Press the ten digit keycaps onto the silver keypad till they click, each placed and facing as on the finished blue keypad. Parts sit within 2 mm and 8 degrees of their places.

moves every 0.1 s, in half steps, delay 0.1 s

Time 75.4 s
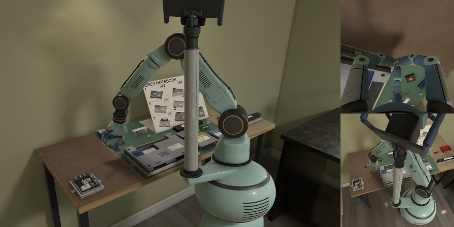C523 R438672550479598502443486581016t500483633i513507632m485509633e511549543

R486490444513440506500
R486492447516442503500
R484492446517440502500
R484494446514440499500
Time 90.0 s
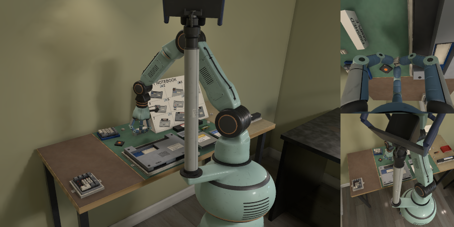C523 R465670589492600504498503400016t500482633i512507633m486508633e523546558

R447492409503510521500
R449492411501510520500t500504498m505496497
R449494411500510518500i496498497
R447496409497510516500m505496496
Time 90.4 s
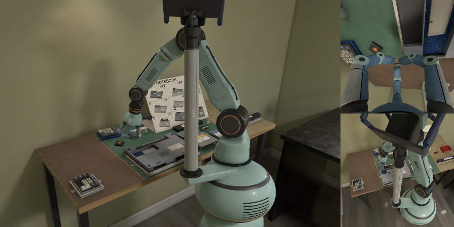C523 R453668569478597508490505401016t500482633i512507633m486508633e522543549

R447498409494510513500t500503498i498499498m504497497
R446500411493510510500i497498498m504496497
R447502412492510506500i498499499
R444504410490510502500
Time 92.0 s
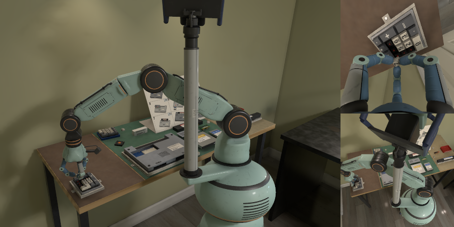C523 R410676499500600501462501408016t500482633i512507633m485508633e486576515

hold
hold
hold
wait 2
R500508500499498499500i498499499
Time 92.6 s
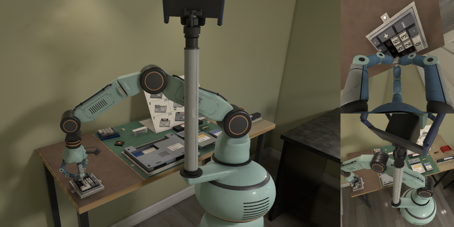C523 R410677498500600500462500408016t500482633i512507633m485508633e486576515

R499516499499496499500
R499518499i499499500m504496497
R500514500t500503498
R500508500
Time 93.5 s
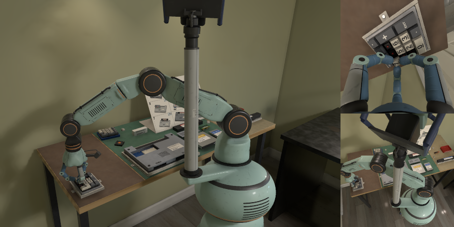C523 R410680498500600500463500407016t500482633i512507633m486508633e485578515

Ri499500499
hold
hold
Rt500501499i499500500m502498499
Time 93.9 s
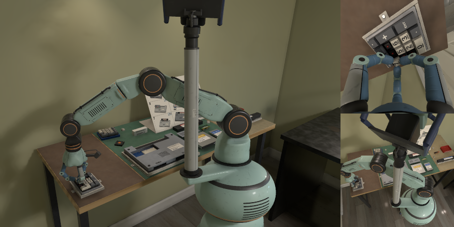C523 R410680498500600500463500407016t500482633i512507633m486508633e485578515

Rt500500501i500500501m500499500
Rt500498500i502501500m498501500
Rt500497500
Rt500498500
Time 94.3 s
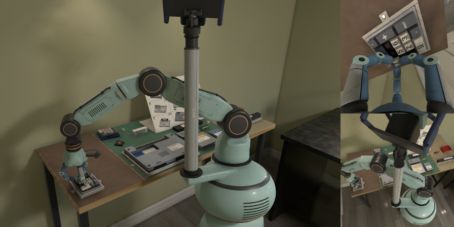C523 R410680498500600500463500407018t500481633i513507633m485508633e485578515

Rt500501500i503502500
hold
hold
hold
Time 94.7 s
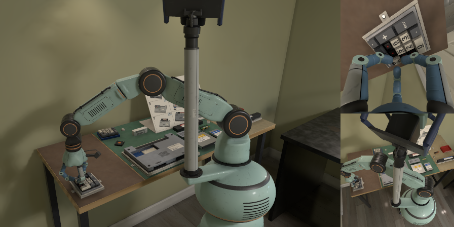C523 R410680498500600500463500407021t500481633i516509633m484509633e485578515

Rt500500499
Ri500500499
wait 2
R499496501t500505500i496498500m505497499
R500490503
Ri496498500
Rt500504500i496497500m504498500
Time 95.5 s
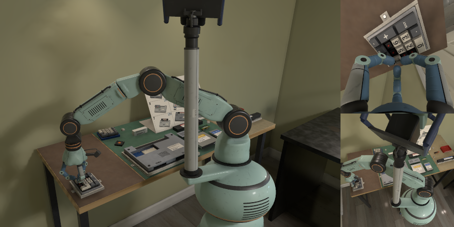C523 R410679499500600500463500407013t500486632i513508633m488507632e485578515

Rt500504500i496497500m504498500
Rt500504500i496498500m504498500
R500502500t500504500i496498500m504498500
R500504500t500504500i496498500m504498500
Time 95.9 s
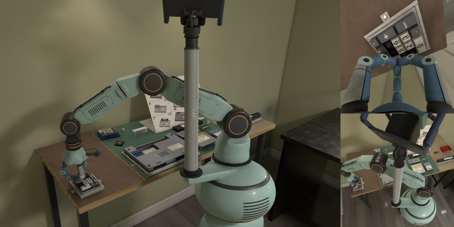C523 R410679499500600500463500407004t500490632i509505633m492505632e485577515

R500506500t500504500i496498500m504498500
R500506500t500500499i499499499m501499499
R500506500t500503498i496498497m504497497
R500510500
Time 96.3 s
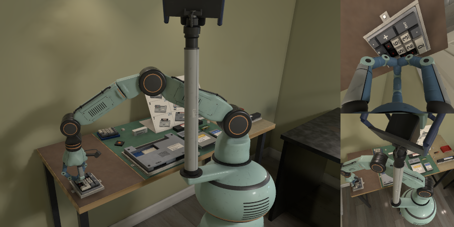C523 R410680499500600500463500407000t500492633i507504633m493504633e485578515

R500514500t500506497i493496495m507496495
R500518500t500511492i486492488m514492488
R500524500t500516488i479488481m520488481
R500526500
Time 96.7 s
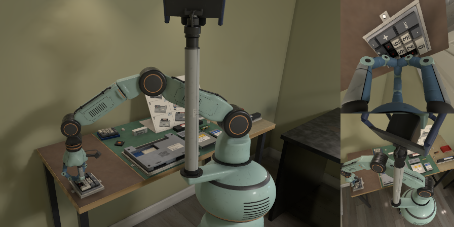C523 R410681499499600500463500407000t500494631i506503631m495504631e485578515

R501524499
R501524499
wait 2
R500506500t500512492i483491486m516490486
R500486506500500500500t500500497i495498494m504497494
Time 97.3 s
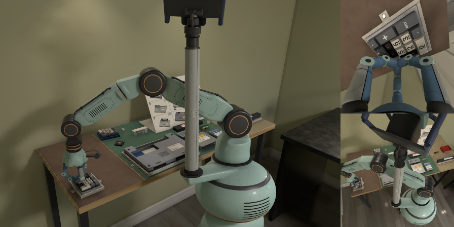C523 R410681499499600500463499407000t500494631i506503631m495503631e485579515

R506462529500504508500t500487501i510506500m490506500
R513446557501508517500t500485501i515509502m484509502
R520456582503510524500t500485502i514509503
R519476598503512527500m491505502
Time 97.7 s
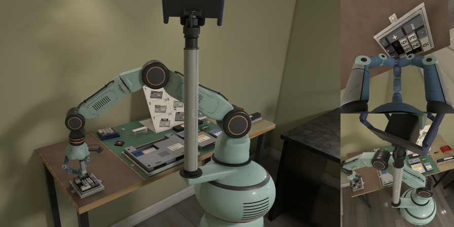C523 R411674505493600500461498408013t500484631i512507630m488507631e489570519

R520484604502512528500
R521486605502512528500
R521486605501514525500
R520488607503514521500
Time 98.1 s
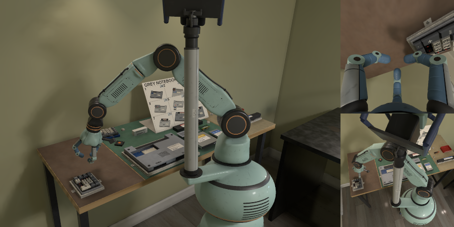C523 R415670527472596503454490412032t500476632i521512632m479512633e500556531

R520492607502514515500
R520494607502514513500
R518496605502514507500
R518500605503514500500
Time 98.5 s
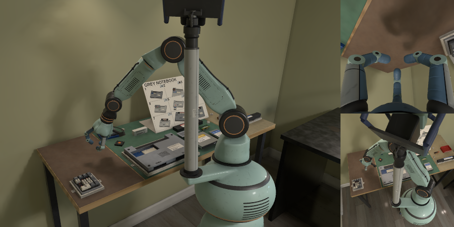C523 R419668551460591508447484417032t500475632i521512632m479512633e507552541

R517502607501514496500
R517502607498514493500
R517504607495514488500
R516506605493514483500
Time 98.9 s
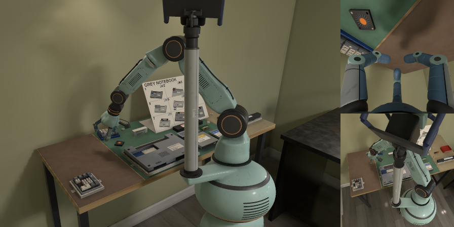C523 R423668575463592512438485423032t500475632i521512632m479512633e509553550

R516506605492512479500
R517508607490512475500
R516510608489514474500
R516510608490514472500
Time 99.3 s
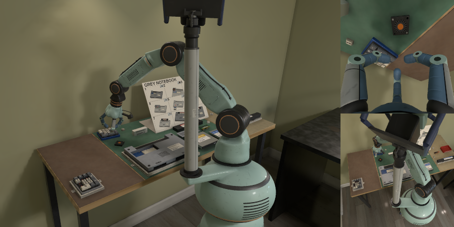C523 R427669598478597508429490430032t500475632i521512632m479512633e507562561

R518514600490512475500
R518520591492510479500
R518526578497506489500
R521530567500502494500
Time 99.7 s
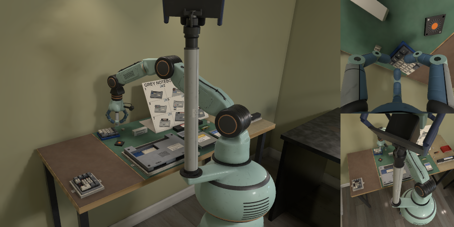C523 R432672620497600500422498438032t500475632i521512632m479512633e501581574

R518524551
R512518535
R505510518
hold
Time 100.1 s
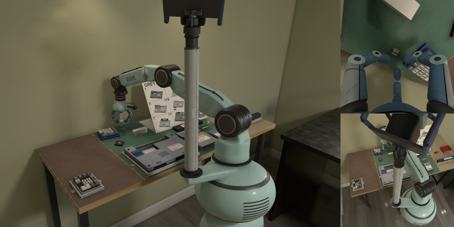C523 R435678631500600500421500438032t500475632i521512632m479512633e501591580

hold
hold
hold
R501514499500502500500
R503526497
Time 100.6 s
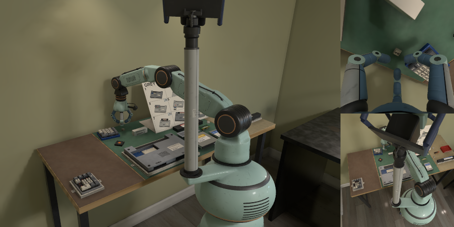C523 R436678632500600500421500438032t500475632i521512632m479512633e501591580

R505532497500502500500
R504534498
R501530499
R500524500
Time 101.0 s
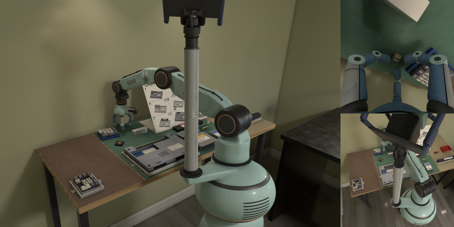C523 R436685631500600500420500440032t500475632i521512632m479512633e501593581

R500514500
hold
hold
hold
hold
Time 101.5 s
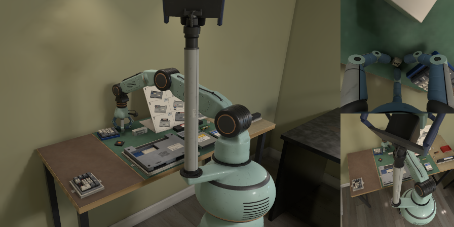C523 R436688631500600500420500440032t500475632i521512632m479512633e500595581

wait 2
Rt500506500i496498500m504497500
hold
Ri496498500m504497500
Rt500503500i496497500m505498500
Rt500503500i496497500m505498500
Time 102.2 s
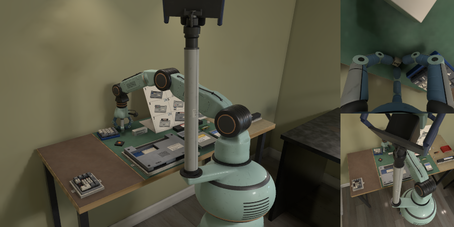C523 R436688631500600500420500440023t500481632i517510632m483509633e500595581

Ri496497500m505498500
Rt500503500i496498500m505497500
Rt500499500i499500499m501499499
Rt500501498i496498497m504498496
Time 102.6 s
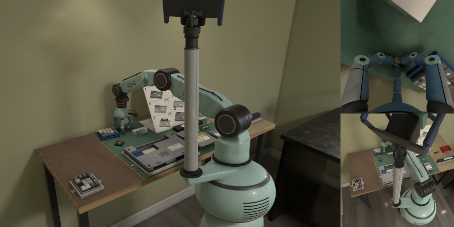C523 R436688631500600500420500440016t500483633i515508633m487508634e500595581

Rt500502498i495498496m505498496
Rt500502499i497499498m503499498
hold
hold
R500482497
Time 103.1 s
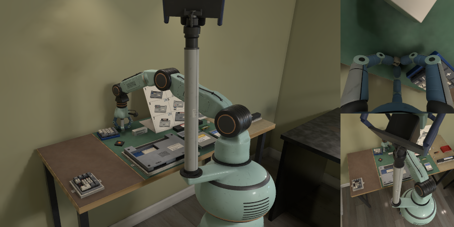C523 R436688631500600500420500440016t500483632i515508632m487507633e500595581

R498460490501498501500i496498498m504498498
R494448465505488510500
R491446435509478516500
R490454410514472521500
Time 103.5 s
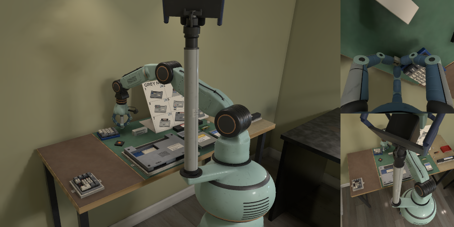C523 R435680626495600503424498435016t500483632i514508633m487507633e502586578

R489464396517468523500t500502498m504498497
R489470393517466523500t500503498i496498497m505498497
R487474392518466522500
R487478392518466519500
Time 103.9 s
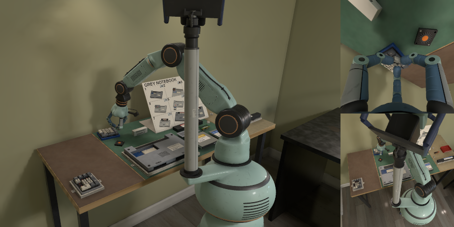C523 R432672604476596512443496418016t500483632i514508632m487507633e508563565

R487482389516466515500
R486486390512468508500
R484492392507468504500
R484496392506466500500
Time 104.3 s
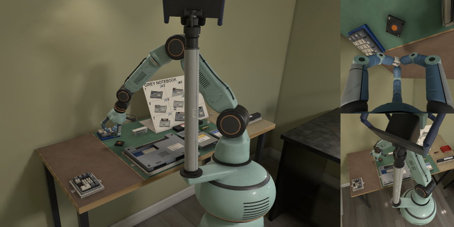C523 R429668580463592516465502406016t500483632i515508632m487507633e512552553

R486500390505464497500
R484502392504466498500
R483500390504466498500
R484500389504466496500
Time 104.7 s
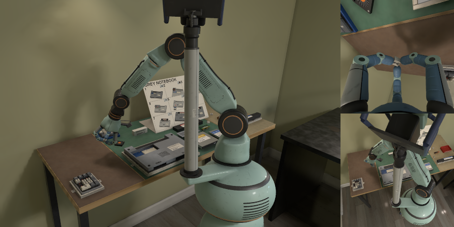C523 R425668556461591510491507401016t500483632i515508632m487507633e511549544

R486502390504466493500
R484506392504466490500
R484508392505466486500
R483510390507466480500
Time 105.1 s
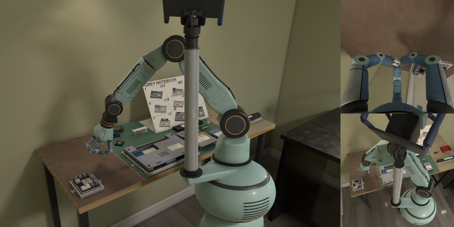C523 R422668532465594504517511402016t500483632i515508632m487507633e507550534

R481512392506466476500
R480512391504464471500
R480514393503466470500
R482518398501468472500
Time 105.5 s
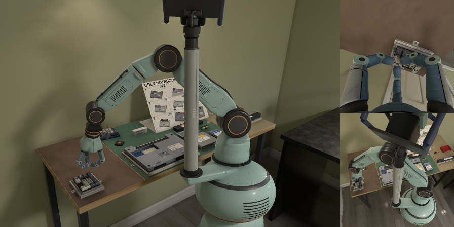C523 R418671508483599502544509411016t500483632i515508632m487507633e499557523

R485522409500470476500
R491526441499480483500
R496526469498490490500
R497516489
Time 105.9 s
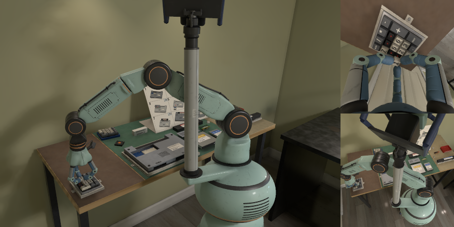C523 R416675492499600501560501420016t500483632i515508632m487507633e490570512

hold
hold
R501500501
hold
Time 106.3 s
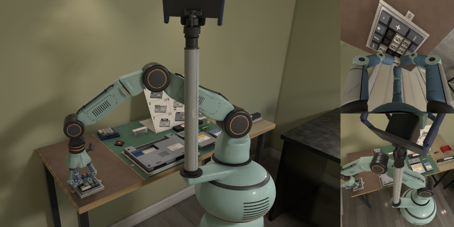C523 R416677490500600500561500421016t500483632i515508632m487507633e488573511

hold
hold
R501508501t500502499i496497498m504498497
R503514503500502500500i497497498m503498498
R501516501i497498498
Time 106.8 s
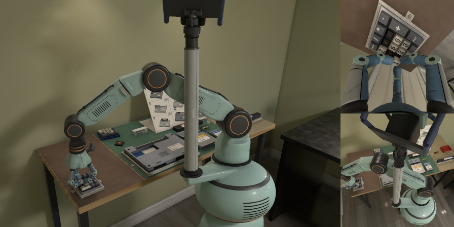C523 R416678490500600500561500421016t500483632i515508632m487507633e488573511

R500512500500502500500
R500508500
Rt500501499
hold
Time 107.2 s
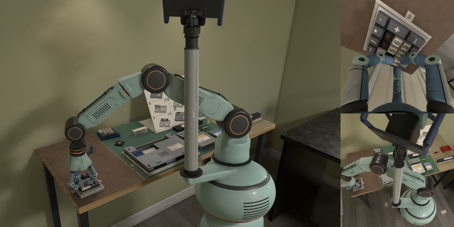C523 R416681491500600500560500420016t500483632i515507632m487507633e488574511

hold
Rt500502499i498499499
Rm502499499
hold
hold
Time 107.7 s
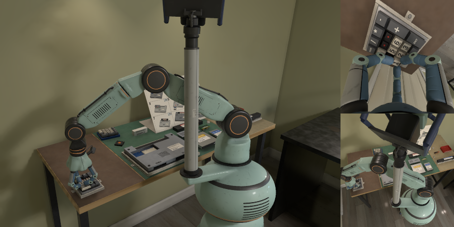C523 R416681491500600500560500420017t500483632i515507632m487507633e488574511

R501496499
hold
hold
R499502499
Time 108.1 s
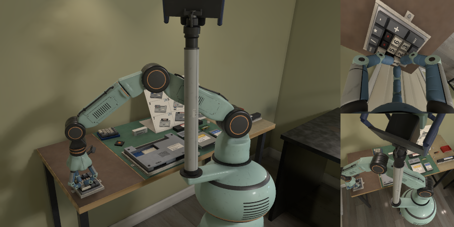C523 R416680490500600500560500420017t500483632i515507632m487507633e488573511

hold
R500502500
hold
hold
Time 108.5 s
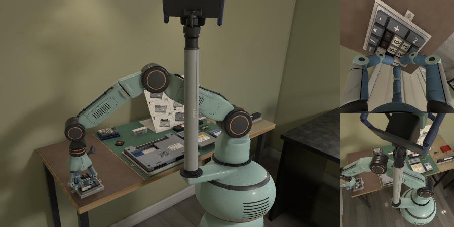C523 R416680490500600500560500420017t500483632i515507632m487507633e488574511

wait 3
Rt500501499i499499499m501499499
Rt500499500i499500500m501500500
Rt500498500i501501500m499501500
hold
Rt500499500m498501500
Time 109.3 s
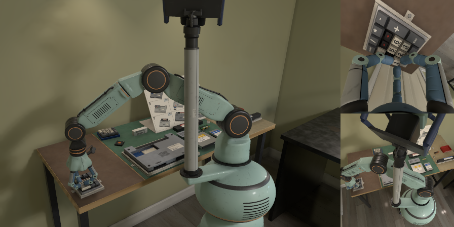C523 R416680490500600500560500420017t500482632i515507632m487507633e488574511

Rt500501500i501501500m498501500
Rm498501500
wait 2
R499494501t500505500i496498500m505498500
R497490506
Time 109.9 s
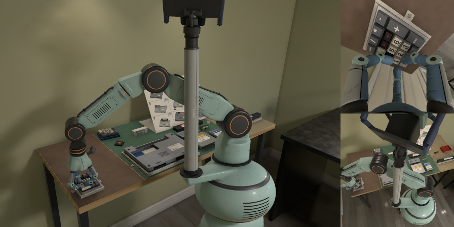C523 R416680490500600500560500420020t500482632i516509632m484509633e488574511

Ri496498500m505498500
Rt500504501i495498500m505497500
Ri496498500m504497500
Rt500504500i496498500m505497500
